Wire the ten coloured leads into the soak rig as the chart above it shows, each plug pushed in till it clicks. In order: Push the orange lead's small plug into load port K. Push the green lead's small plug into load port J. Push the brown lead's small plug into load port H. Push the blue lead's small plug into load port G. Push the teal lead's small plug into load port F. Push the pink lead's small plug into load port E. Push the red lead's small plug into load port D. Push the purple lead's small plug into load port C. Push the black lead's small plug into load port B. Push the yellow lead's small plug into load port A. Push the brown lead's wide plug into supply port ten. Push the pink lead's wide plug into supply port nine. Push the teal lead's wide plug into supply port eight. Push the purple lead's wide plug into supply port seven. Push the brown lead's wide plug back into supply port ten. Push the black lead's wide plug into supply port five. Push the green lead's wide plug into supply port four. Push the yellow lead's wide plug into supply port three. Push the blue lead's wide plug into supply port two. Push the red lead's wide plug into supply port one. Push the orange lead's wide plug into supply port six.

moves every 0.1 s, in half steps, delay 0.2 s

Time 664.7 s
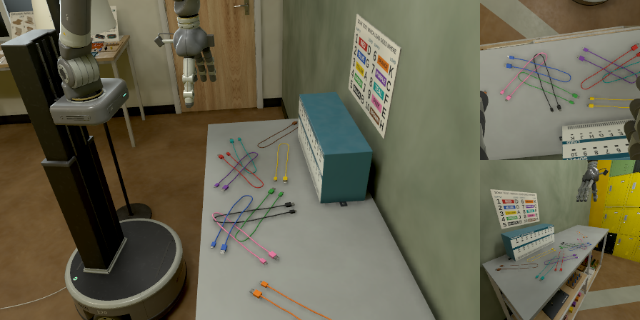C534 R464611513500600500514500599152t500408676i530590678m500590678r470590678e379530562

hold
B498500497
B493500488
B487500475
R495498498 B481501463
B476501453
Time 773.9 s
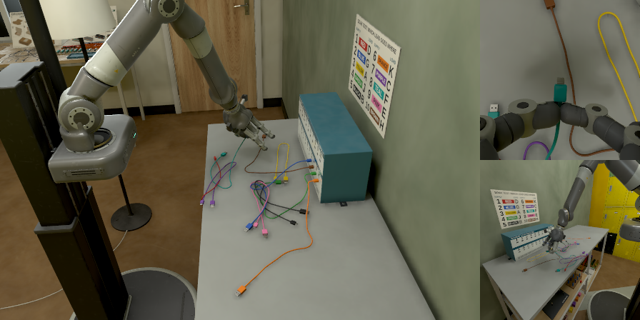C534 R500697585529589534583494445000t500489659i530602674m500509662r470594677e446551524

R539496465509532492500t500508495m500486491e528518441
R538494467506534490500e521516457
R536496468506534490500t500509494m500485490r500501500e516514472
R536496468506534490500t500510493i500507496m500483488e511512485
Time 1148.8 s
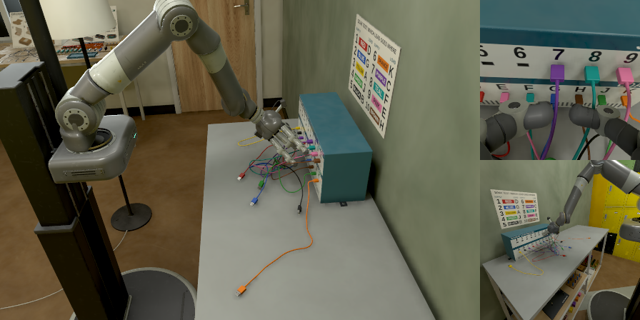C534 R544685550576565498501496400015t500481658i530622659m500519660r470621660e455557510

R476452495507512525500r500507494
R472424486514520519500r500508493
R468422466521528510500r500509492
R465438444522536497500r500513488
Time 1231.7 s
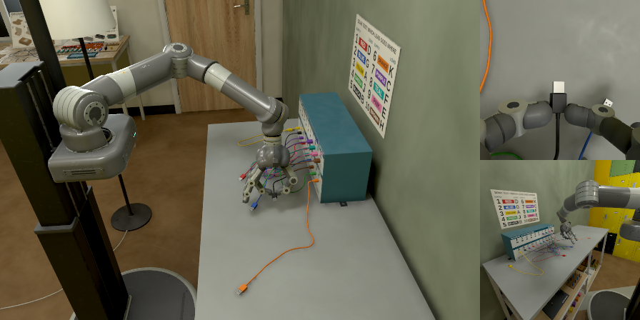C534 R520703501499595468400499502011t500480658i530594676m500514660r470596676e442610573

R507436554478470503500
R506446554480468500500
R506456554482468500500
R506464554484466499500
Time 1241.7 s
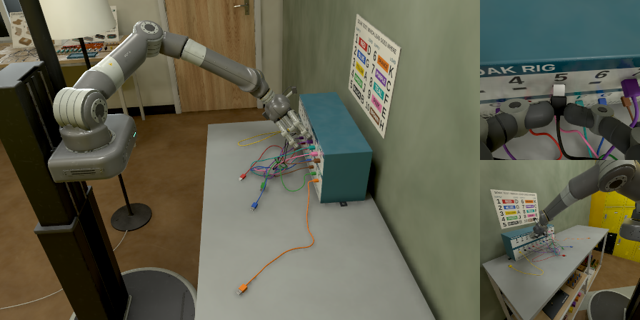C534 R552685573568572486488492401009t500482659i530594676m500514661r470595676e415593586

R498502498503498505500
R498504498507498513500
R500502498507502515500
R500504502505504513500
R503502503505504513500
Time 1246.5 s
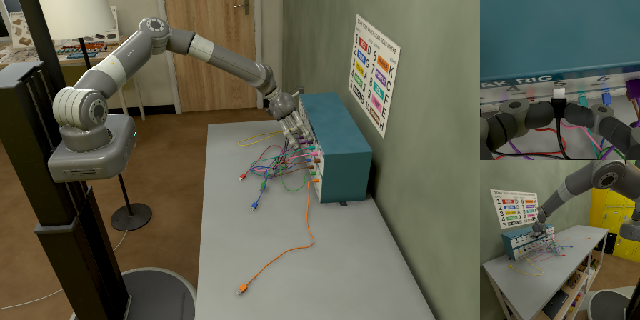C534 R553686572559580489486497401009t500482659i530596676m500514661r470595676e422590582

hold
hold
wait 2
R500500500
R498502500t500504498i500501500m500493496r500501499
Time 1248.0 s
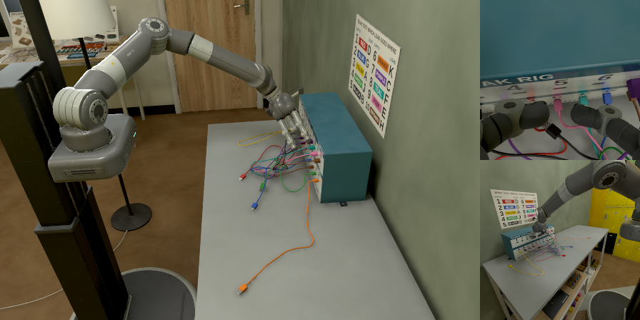C534 R553686573560580490487497401020t500477658i530622659m500521660r470621660e422590582

R476508503486494485500t500501500i500503497m500499500
R476512503483492479500t500503499i500501499m500496498r500498502
R484516499483494479500t500504500i500503497m500496500r500499500
R493512497489496486500t500505500m500495500
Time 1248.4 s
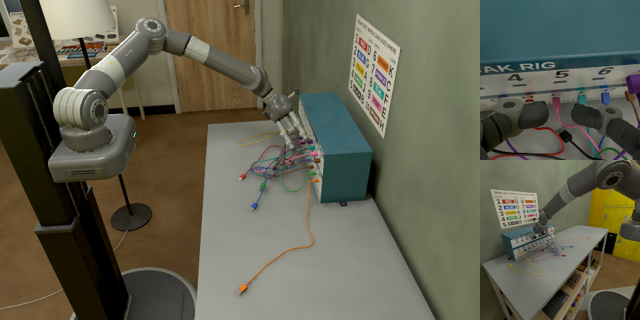C534 R551687573565575488489493401021t500477658i530622660m500521660r470625657e417591584

R500506498494498493500t500499500m500499500
Rt500501500i500501499m500498499r500501499
R500502500498500498500t500499500i500504496m500499500r500505495
Rt500501499i500502498m500497499r500503497
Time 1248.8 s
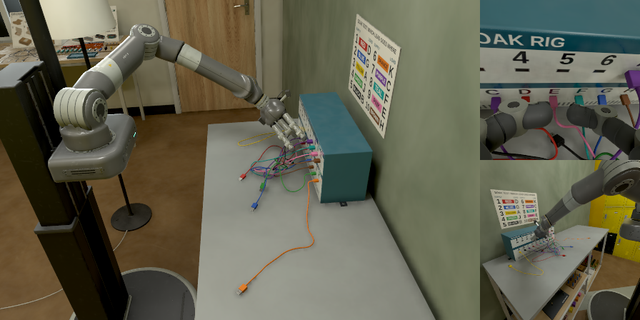C534 R549689573573567484492485401013t500481658i530621661m500517660r470620661e411597588

Rt500503500i500505495m500498501r500506495
Rt500505500m500496500
Rm500496501
Rt500504500m500495500
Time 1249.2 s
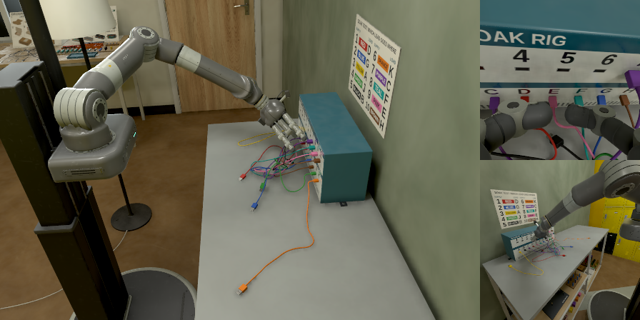C534 R549689573573566483492484402010t500481657i530619662m500515659r470619662e410599589

Rt500504500m500495500
Rt500504500m500495500
Rt500504500m500495500
R502500500t500504500m500495500
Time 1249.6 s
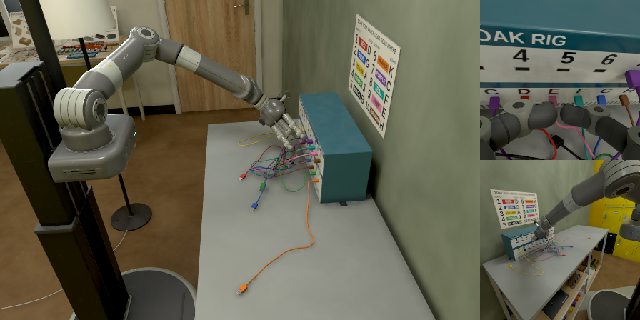C534 R549689573573566483492484402001t500486658i530619662m500509660r470624658e410599589

R504498499t500501499m500498498
Rt500502498i500502498m500496497r500498502
Ri500501500m500495497r500495504
Ri500499500r500494505
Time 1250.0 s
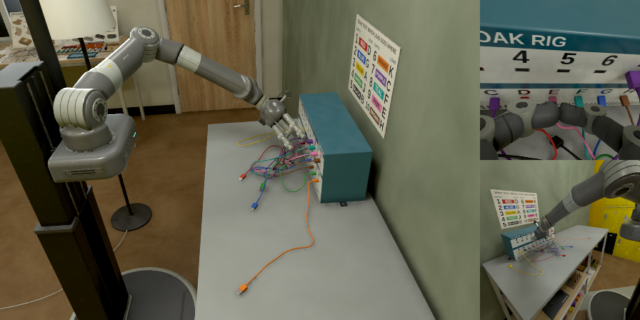C534 R549689573573566483492484402000t500488659i530619662m500507661r470624657e410599589

Ri500499500
Ri500496503r500494504
R496494499t500502499i500496503m500497498r500496503
R484480501t500499500i500501500m500501499r500501500
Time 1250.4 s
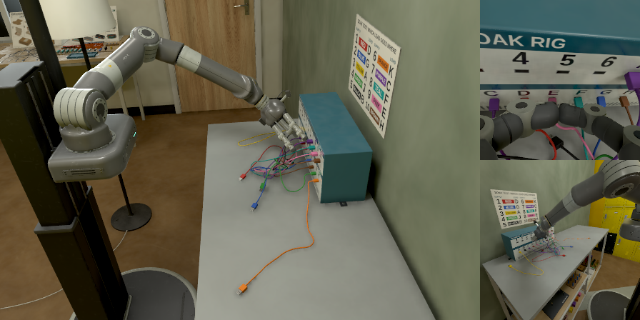C534 R549689573573566483492484402000t500488658i530617663m500507660r470619662e410599589

R470466502502500502500t500495500i500507494m500507500r500507494
R457454501t500494500i500509492m500509500r500508493
R447450493503502503500i500505495m500508500e451452498
R437450483507504505500t500497500i500503497r500504497
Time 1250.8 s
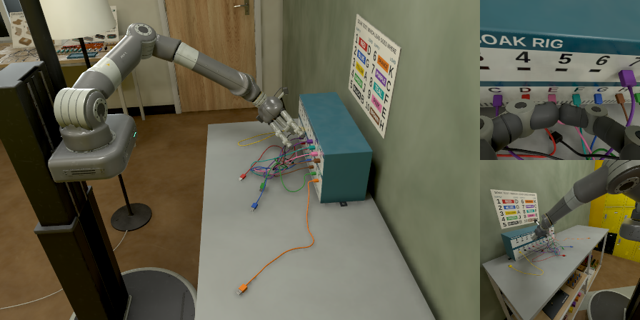C534 R546685573573566484492485401000t500486658i530619662m500509660r470618662e407594589

R429456474510504506500i500506495
R421466468508502507500
R419478466508500507500i500505496
R422486472506498507500i500503497
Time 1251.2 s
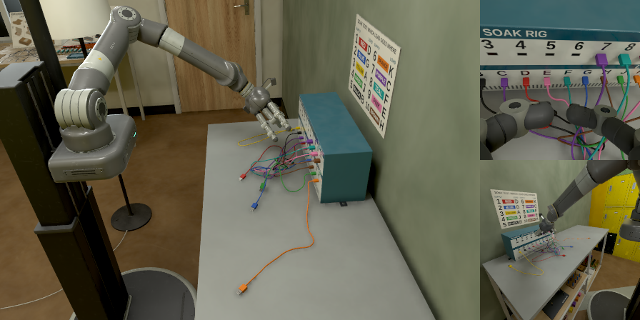C534 R532674570571569486491490401011t500482658i530619662m500517660r470625656e397578585

R429492476506496507500
R437496481505496505500
R447498483503496503500
R456500487501496504500
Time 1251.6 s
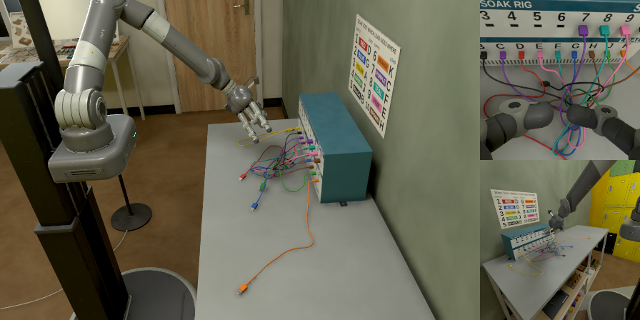C534 R515670564568573491493494400012t500481658i530624658m500517660r470625657e393556572

R470502492
R485502495
hold
hold
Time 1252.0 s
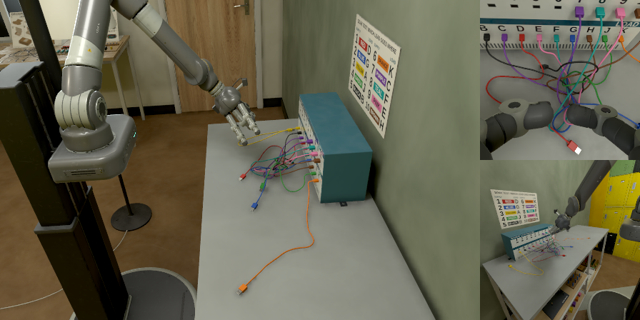C534 R505670562567574494496496400012t500481658i530625657m500517660r470625657e393545562

R502502498501490504500e537472455
R502500498501478506500
R505494497501476506500
R504492501501474504500
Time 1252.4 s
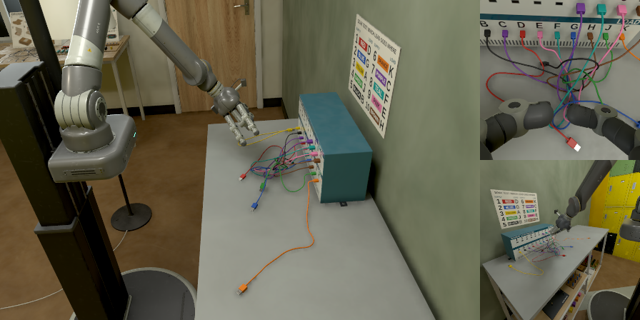C534 R504671562566575496499495400012t500481658i530625657m500517660r470625657e396543558

R499494506501474504500
R502494502501476506500
R504494499501476506500
R502496502501474506500
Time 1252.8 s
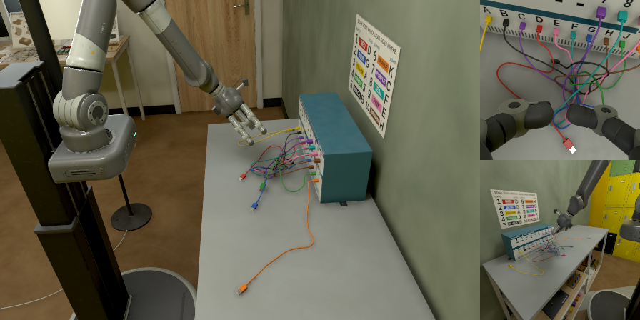C534 R505670562563577508518496402012t500481658i530625657m500517660r470625657e408535540

R502496502501476506500
R504496501501478506500
R502496502499478506500
R502496502499478504500
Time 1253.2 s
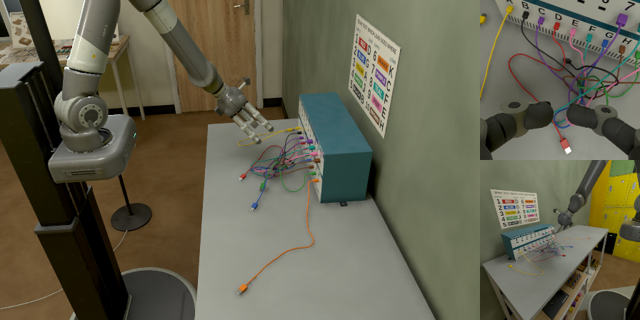C534 R506669563558579519536496407012t500481658i530625657m500517660r470625657e415532527

R502498500501478504500
R502498500501476506500
R504498501499476506500
R504498501499478504500
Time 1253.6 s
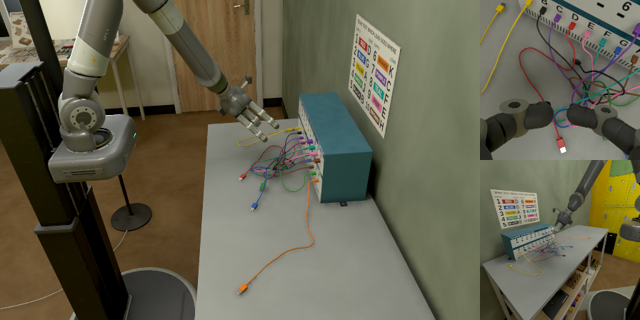C534 R506669563552581527550497413012t500481658i530625657m500517660r470625657e421531515

R503500503499476504500
R504498501499474504500
R506496501499472506500
R505498503497468507500
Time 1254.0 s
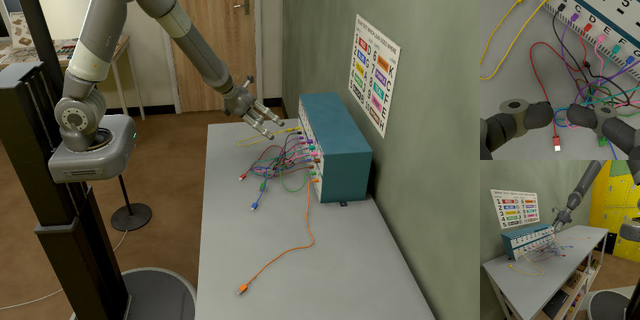C534 R506668564543583535566498425012t500481658i530625657m500517660r470625657e428533503

R507498505495460507500
R507498505495454507500e546542429
R509498504495452505500
R509498504495450505500
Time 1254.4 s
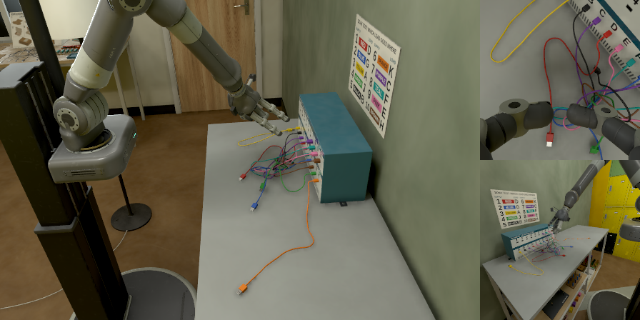C534 R507667565529586541583498444012t500481658i530625657m500517660r470625657e435538488

R508498507495452505500
R510498506495452505500
R510500506493452506500
R508500507493452504500
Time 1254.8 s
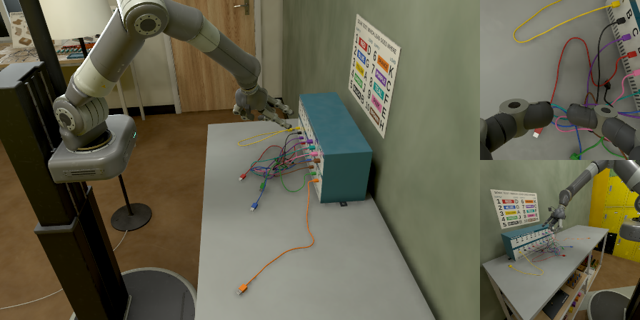C534 R509667566510589545598500479012t500481658i530625657m500517660r470625657e445548477

R508500509492452502500
R508500509492452502500
R510500508492452500500
R510502508494452499500
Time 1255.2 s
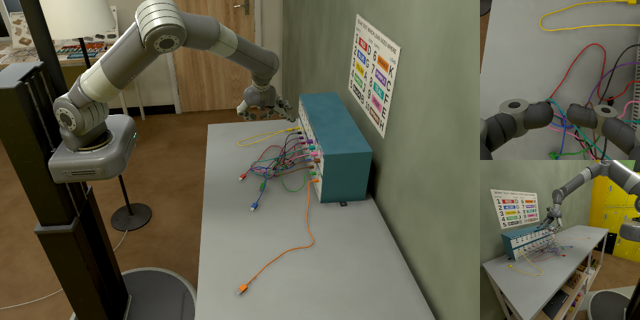C534 R510667567492591540599502516012t500481658i530625657m500517660r470625657e454558477

R510502508494452499500
R510502506493452497500
R510502508493452497500
R510502508493452497500
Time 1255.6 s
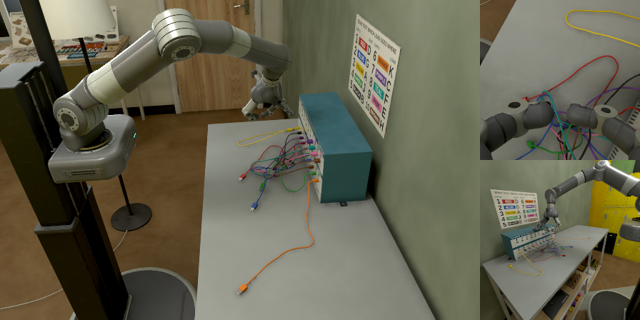C534 R512667568479593530586503551012t500481658i530625657m500517660r470625657e461565484

R510504508493452497500
R510504508493452497500e516526546
R510504508493452497500e514526546
R510506506495452495500
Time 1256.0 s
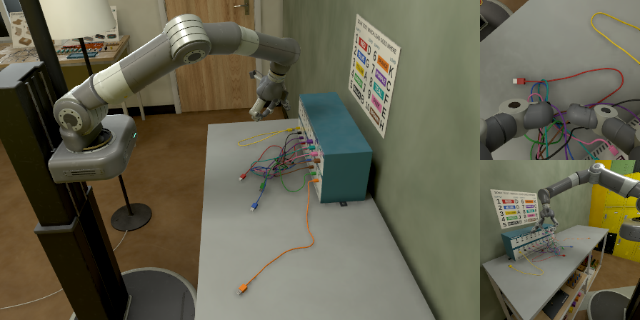C534 R514667569472595516561505579012t500481658i530625657m500517660r470625657e465571494

R510506506495452495500
R510506506495452495500
R510508506495452495500
R510510506497452495500
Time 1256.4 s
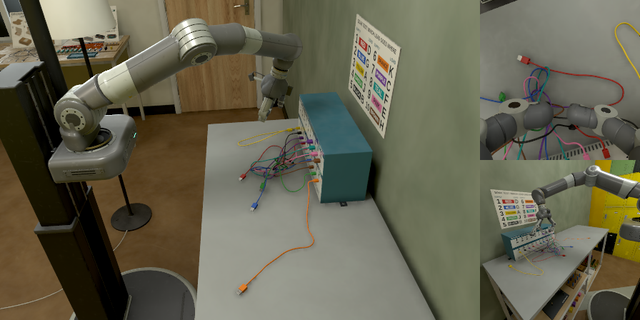C534 R517669570471596502528507596012t500481658i530625657m500517660r470625657e467575504

R509512504497450495500
R509512502497452495500
R509516504497452495500
R509518502499452494500e501506512
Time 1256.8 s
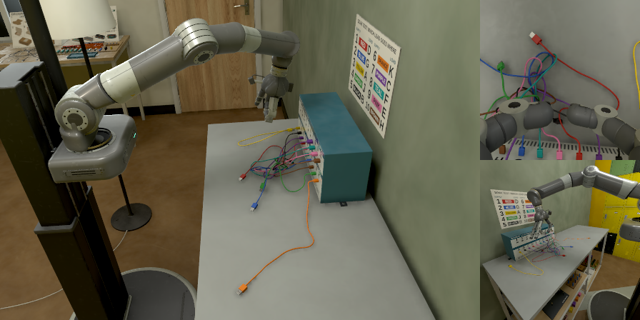C534 R519670571476597491495508600012t500481658i530625657m500517660r470625657e467577512

R508522500498452492500e501504506
R512530497498452492500
R513542495499452494500
R516556490497454495500
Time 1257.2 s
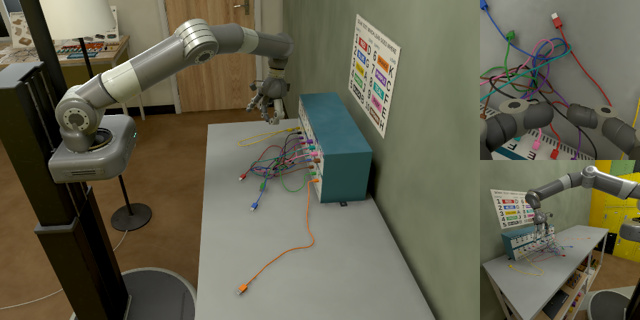C534 R521675572486597481455511588012t500481658i530625657m500517660r470625657e467578515

R523572483498458492500
R526578480499466494500
R528572478499478496500e518542490
R528562480501488496500
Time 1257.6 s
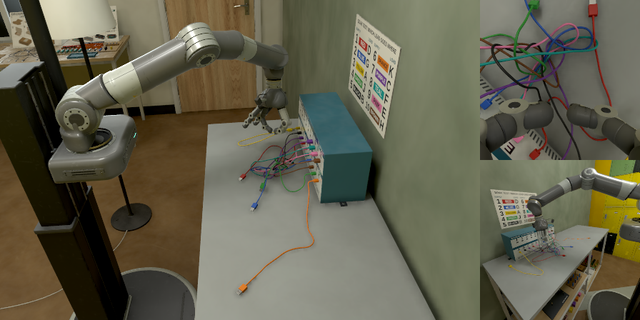C534 R526688569499597476427515567012t500481658i530625657m500517660r470625657e469582516

R524548480502494498500
R517534486
R509516494
hold
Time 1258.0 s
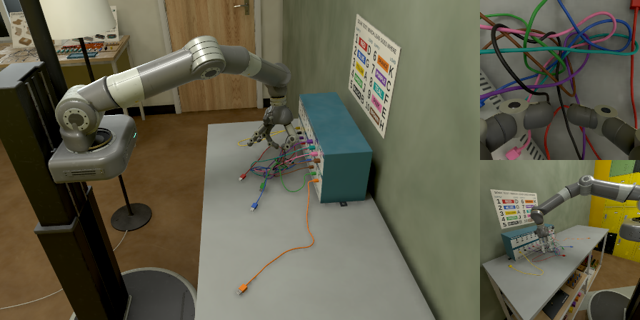C534 R531701565503597476420517558012t500481658i530625657m500517660r470625657e472590514

R500498500
hold
R502504500
R509518496
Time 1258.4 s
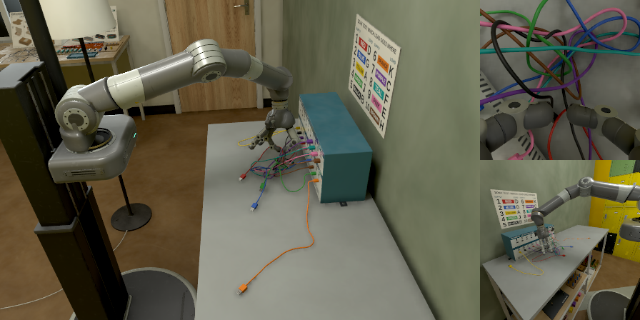C534 R533704564503597476420517558012t500481658i530625657m500517660r470625657e472592514

R517530492
R513532493
R507526496
R502520498
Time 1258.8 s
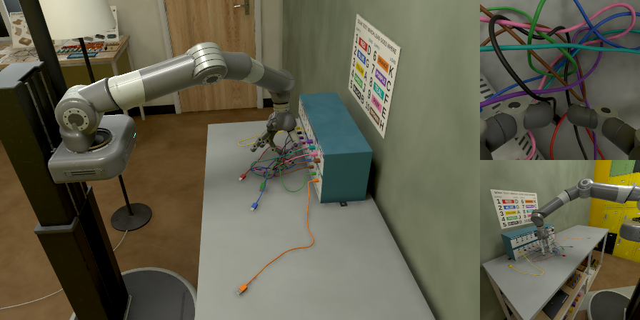C534 R535707563503597476420517558012t500481658i530625657m500517660r470625657e473595515

R500514500
R500506500
hold
hold
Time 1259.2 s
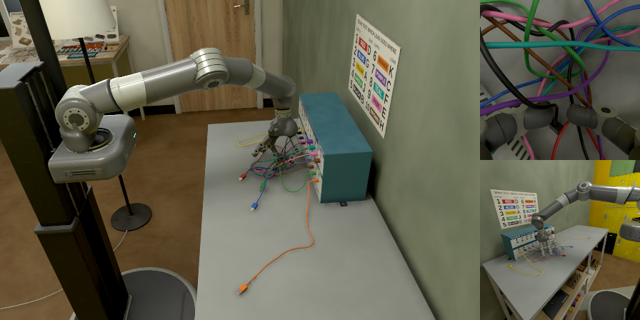C534 R536712563503597476420517558012t500481658i530625657m500517660r470625657e474598516

hold
R503500497m500499500
R505500497t500503499i500498502m500495498r500498501
R503500497t500503500i500500501m500497500r500499500
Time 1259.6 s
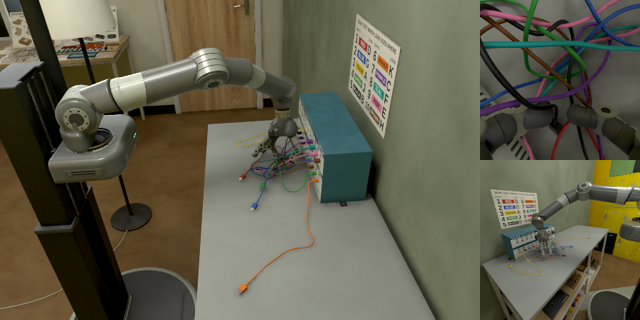C534 R536712563503597476420517558012t500481658i530625657m500517660r470625657e474598516

Rt500505500m500495500r500501499
Rm500496501
Rt500504500m500495500
Rt500504500i500501499m500495500
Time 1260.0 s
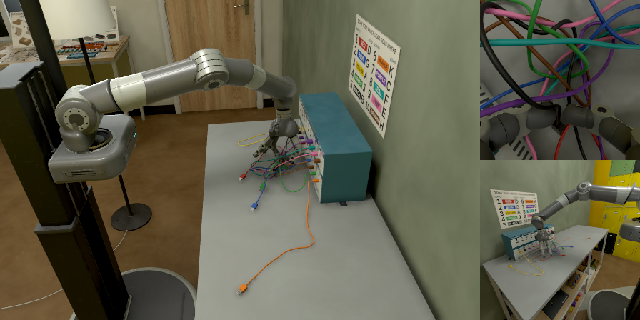C534 R536712562503597476420517558004t500485658i530624658m500512660r470625657e474599516

R500498498t500504500m500495500
R497488495t500504500m500495500
R494476493t500505499m500494499
R489464494t500503497m500494496r500499501
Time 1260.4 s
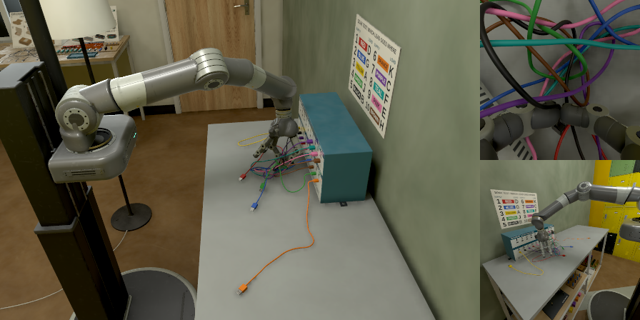C534 R536712562503597476420517558000t500488659i530623659m500509661r470625656e474599516

R484458499t500509494i500498501m500484490r500494505
R479452509t500515490i500494505m500476483r500493506e492464490
R477452515t500516489i500492507m500475482r500493506e490468494
R486470509i500493505r500492506
